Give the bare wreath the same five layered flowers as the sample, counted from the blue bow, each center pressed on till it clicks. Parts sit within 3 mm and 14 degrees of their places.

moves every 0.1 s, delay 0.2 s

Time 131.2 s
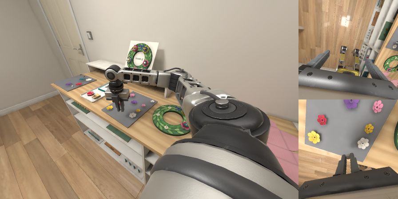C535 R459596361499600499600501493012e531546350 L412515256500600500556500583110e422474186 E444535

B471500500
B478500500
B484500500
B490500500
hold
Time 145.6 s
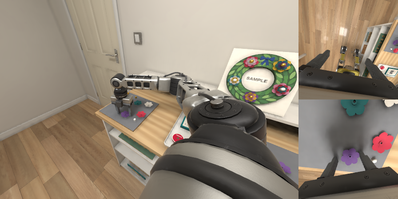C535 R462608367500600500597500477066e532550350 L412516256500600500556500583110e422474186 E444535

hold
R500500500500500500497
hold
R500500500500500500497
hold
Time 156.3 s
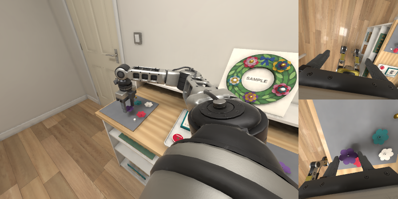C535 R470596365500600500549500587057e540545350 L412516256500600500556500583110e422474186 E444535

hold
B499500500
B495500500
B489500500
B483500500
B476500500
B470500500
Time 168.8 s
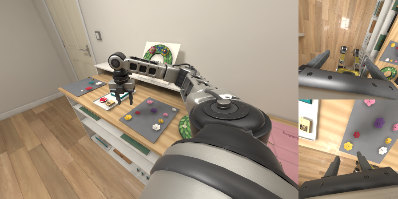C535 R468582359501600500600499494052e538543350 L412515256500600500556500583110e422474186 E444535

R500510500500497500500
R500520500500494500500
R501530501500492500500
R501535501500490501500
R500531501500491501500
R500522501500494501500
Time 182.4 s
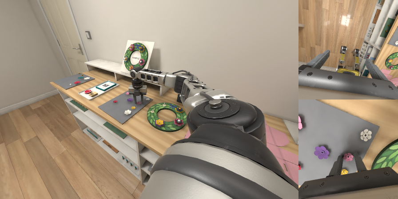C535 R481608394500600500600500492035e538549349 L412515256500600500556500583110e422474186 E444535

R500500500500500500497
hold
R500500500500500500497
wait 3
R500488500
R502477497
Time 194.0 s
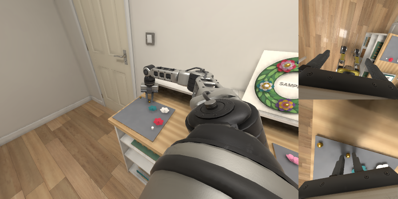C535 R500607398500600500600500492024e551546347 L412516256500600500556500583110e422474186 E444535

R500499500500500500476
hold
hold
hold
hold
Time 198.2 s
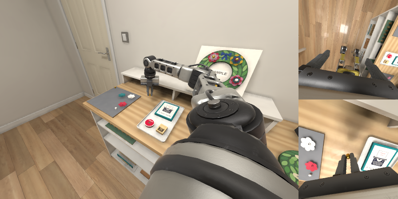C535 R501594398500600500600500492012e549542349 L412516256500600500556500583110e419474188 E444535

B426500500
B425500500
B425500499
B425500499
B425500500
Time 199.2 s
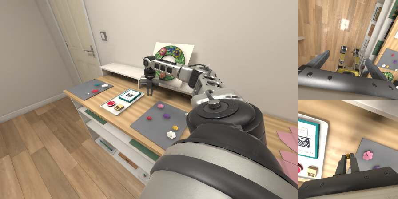C535 R500594398500600500600500492012e552542347 L412515256500600500556500583110e422474186 E444535

B435500500
B438500500
B441500500
B444500500
B448500500
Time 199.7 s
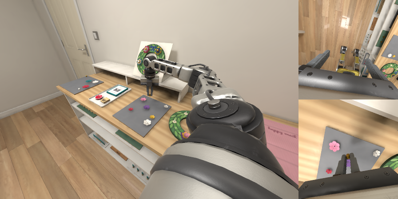C535 R501594398500600500600500492012e552542347 L412515256500600500556500583110e422474186 E444535

B452500500
B456500500
B460500500
B465500500
B470500500
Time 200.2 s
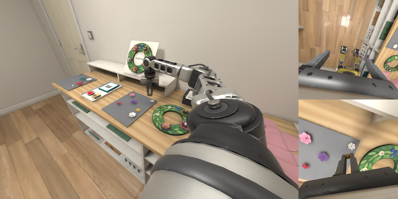C535 R500593398500600500600500492012e550542348 L412515256500600500556500583110e420474187 E444535

B475500500
B480500500
B485500500
B490500500
B495500500
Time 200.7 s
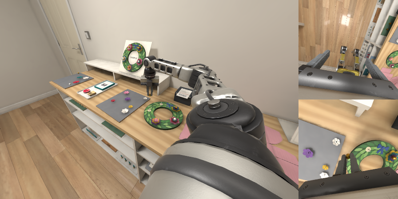C535 R500593398500600500600500492012e551542347 L412515256500600500556500583110e422474186 E444535

hold
hold
hold
hold
R501500490
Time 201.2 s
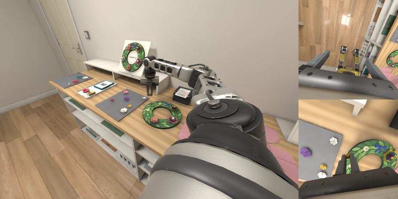C535 R501594398500600500600500492012e552542347 L412516256500600500556500583110e422474186 E444535

R503499479
R505499468
R505499460
R506499455
R506499453
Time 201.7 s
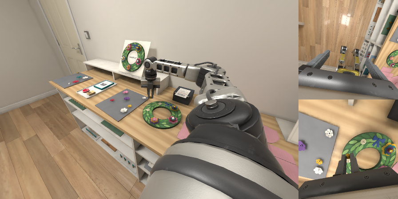C535 R502593385500600501600500492012e561538344 L412516256500600500556500583110e422474186 E444535

R506500452
R506501452
R506504455
R506508460
R504512472
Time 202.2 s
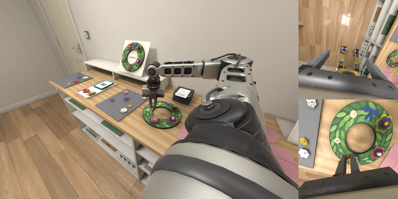C535 R505594360500600501600500492012e573528337 L412516256500600500556500583110e422474186 E444535

R502513484
R500509493
R500503498
hold
hold
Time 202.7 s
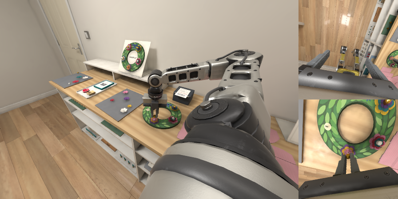C535 R506598352500600500600500492012e574526335 L412516256500600500556500583110e422474186 E444535

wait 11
R500506500
R500511500
R500512500
R500509501
R500505500
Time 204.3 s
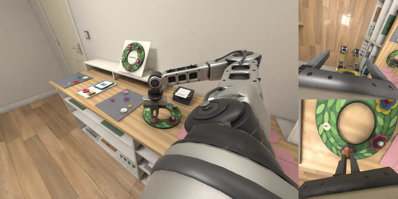C535 R506601352500600500600500492012e574527336 L412516256500600500556500583110e422474186 E444535

R500502500
hold
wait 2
R500503500
R500505500
R500507500
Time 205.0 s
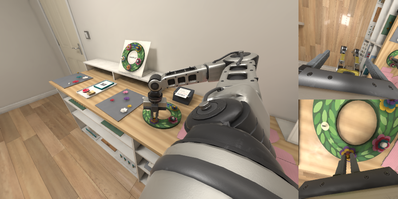C535 R506603352500600500600500492012e573527336 L412516256500600500556500583110e422474186 E444535

R500509500
R500509500
hold
R500505500
R500502500
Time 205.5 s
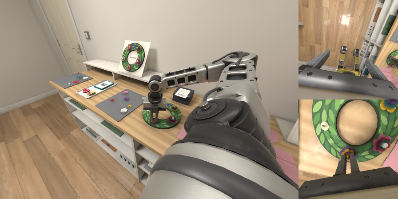C535 R506604353500600501600500492012e573527337 L412516256500600500556500583110e422474187 E444535

R500498500
R500495500
R500495500
hold
R500498500
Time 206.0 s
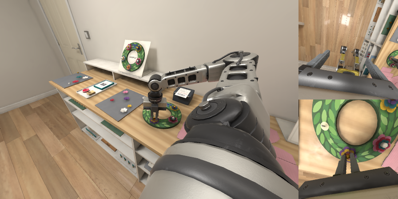C535 R506603352500600500600500492012e573527336 L412515256500600500556500583110e422474186 E444535

hold
hold
hold
hold
R500501500
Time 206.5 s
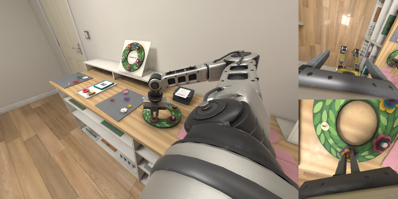C535 R506603352500600500600500492012e573527336 L412515256500600500556500583110e422474186 E444535

R500503500
hold
R500501500500500500510
R500500500500500500509
hold
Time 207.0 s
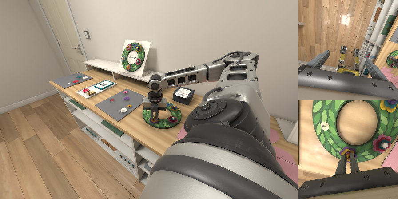C535 R506604352500600500600500492014e573527336 L412515256500600500556500583110e422474186 E444535

hold
R500500500
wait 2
R500490500
R498480503500500500540
R492479516500502500540
R484485531500504500540
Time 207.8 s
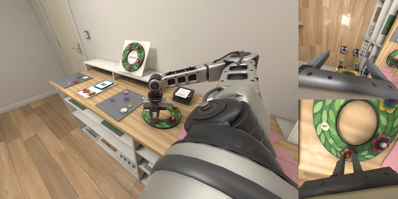C535 R506601352500600500600500492021e574526335 L412516256500600500556500583110e422474186 E444535

R478491540500505500511
R477495543500506500500
R477497544500508500500
R477498544501509499500
R477499542501509499500e462518514
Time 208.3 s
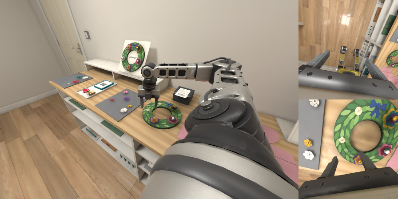C535 R498594368500600500599500485065e565535342 L412516256500600500556500583110e422474186 E444535

R479499539501508500500
R484498531501506500500
R489500521501504500500
R494500512
R498500504501501500500
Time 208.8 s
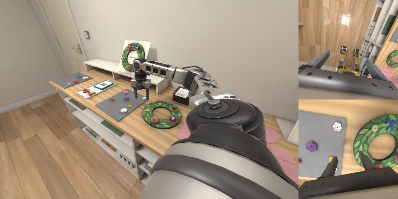C535 R486594390500600499595499470065e544545349 L412516256500600500556500583110e422474186 E444535

hold
hold
B502500500
B505500500
B511500500
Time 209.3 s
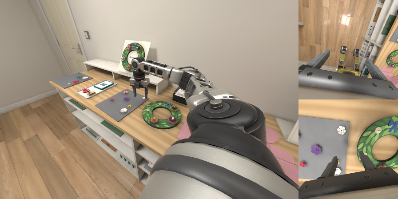C535 R485594392500600500595500469065e543545349 L412516256500600500556500583110e422474186 E444535

B517500500
B523500500
B528500500
B533500500
B538500500
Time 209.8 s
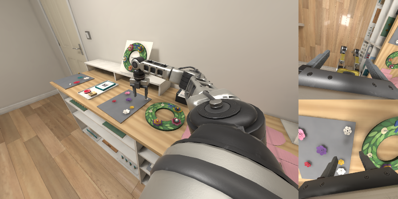C535 R485594392500600500595500469065e542545350 L412516256500600500556500583110e421474187 E444535

B543500500
B548500500
B552500500
B556500500
B560500500
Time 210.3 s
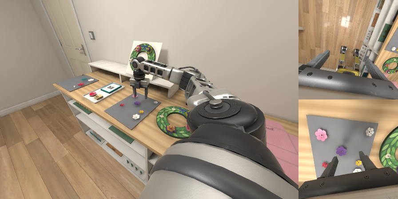C535 R485594392500600500595500469065e543545349 L412516256500600500556500583110e422474186 E444535

B563500500
B566500500
B569500500
B571500500
B572500500
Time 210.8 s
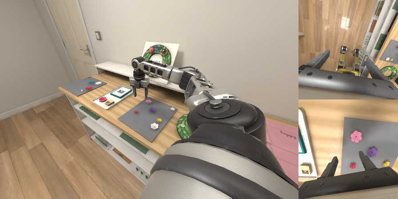C535 R485594392500600500595500469065e540545351 L412516256500600500556500583110e419474188 E444535

B573500500
B574500500
B575500500
B575500500
B574500500
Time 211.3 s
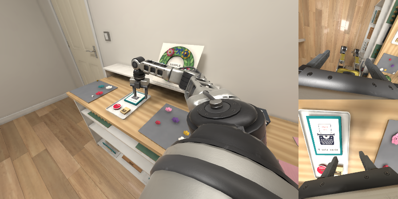C535 R485594392500600500595500469065e540545351 L412516256500600500556500583110e419474188 E444535

B573500500
B571500500
B569500500
B567500500
B565500500
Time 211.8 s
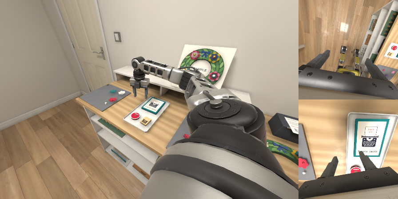C535 R485594392500600500595500469065e540545351 L412516256500600500556500583110e419474188 E444535

B562500500
B558500500
B554500500
B550500501
B546500501
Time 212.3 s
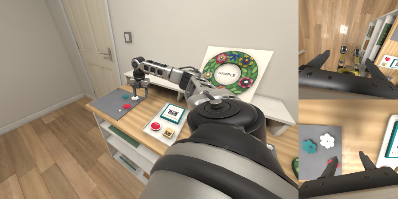C535 R485594392500600500595500469065e541545351 L412516256500600500556500583110e420474188 E444535

B541500500
B535500499
B530500500
R501499500 B525500500
B520500500
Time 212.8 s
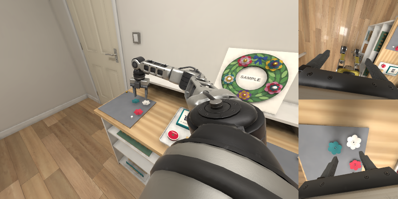C535 R485594392500600500595500468065e542545350 L412516256500600500556500583110e421474187 E444535

B514500500
B508500500
hold
hold
R498508502
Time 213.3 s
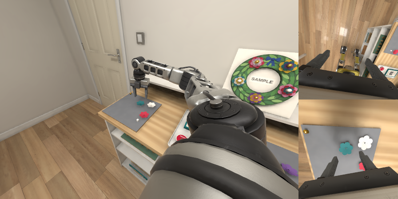C535 R486594392500600500595500469065e543545349 L412516256500600500556500583110e422474186 E444535

R496516504
R495521505
R496520505
R497518504
R497515503
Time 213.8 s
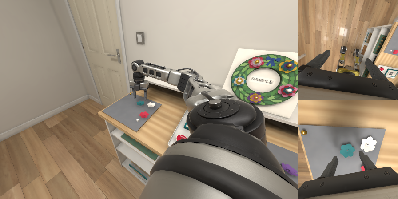C535 R484600393500600500595500468065e540548349 L412516256500600500556500583110e422474186 E444535

R499514502
R500512501
R500507500
hold
hold
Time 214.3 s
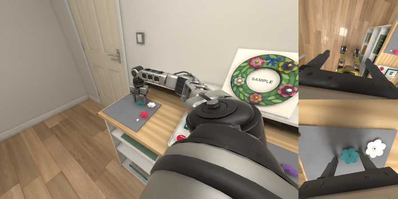C535 R483608395500600500595500468065e539550349 L412516256500600500556500583110e422474186 E444535

R500500500500501501497
hold
R500500500500500500497
hold
R500500500500500500497
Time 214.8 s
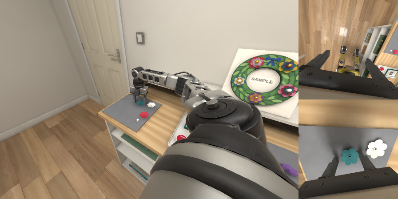C535 R483608395499600500595500468062e539550349 L412516256500600500556500583110e422474186 E444535

hold
R500500500500500500497
hold
R500500500500500500497
hold
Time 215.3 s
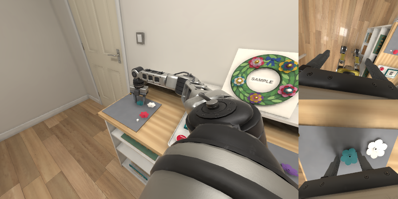C535 R483608395500600500595500468053e539550349 L412516256500600500556500583110e422474186 E444535

R500500500500500500497
hold
R500500500500500500497
hold
R500500500500500500497
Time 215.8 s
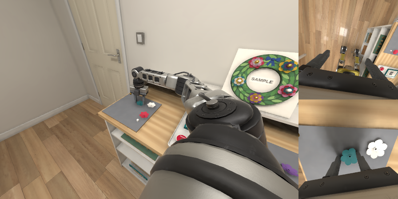C535 R483608395500600500595500468044e539550349 L412516256500600500556500583110e422474186 E444535

hold
R500500500500500500497
hold
R500500500500500500497
hold
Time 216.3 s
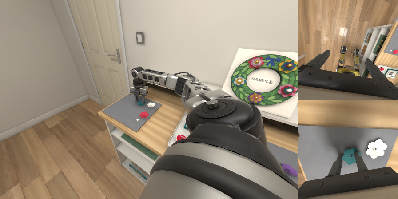C535 R483608395500600500595500468038e539550349 L412516256500600500556500583110e422474186 E444535

R500500500500500500497
hold
R500500500500500500497
hold
R500500500500500500497
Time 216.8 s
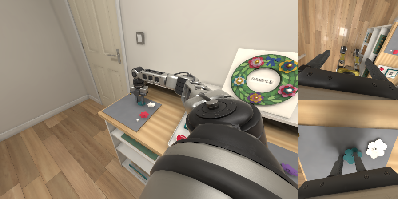C535 R483608395500600500595500468029e539550349 L412516256500600500556500583110e422474186 E444535

hold
R500500500500500500497
hold
R500500500500500500497
hold
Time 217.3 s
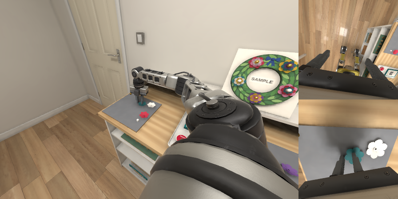C535 R483608395500600500595500468023e539550349 L412516256500600500556500583110e422474186 E444535

R500500500500500500497
hold
R500500500500500500497
hold
R500500500500500500497
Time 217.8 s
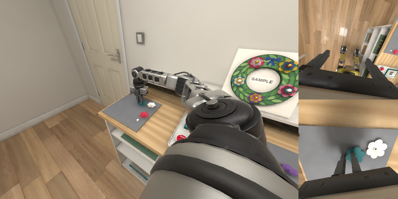C535 R483608395500600500595500468014e539550349 L412516256500600500556500583110e422474186 E444535

hold
R500500500500500500497
hold
R500500500500500500497
hold
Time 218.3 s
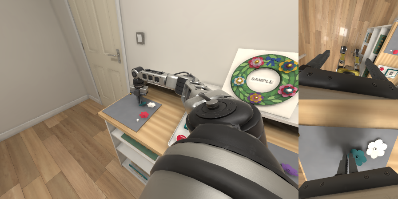C535 R483608395500600500595500468006e539550349 L412516256500600500556500583110e422474186 E444535

hold
hold
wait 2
R499500500
hold
hold
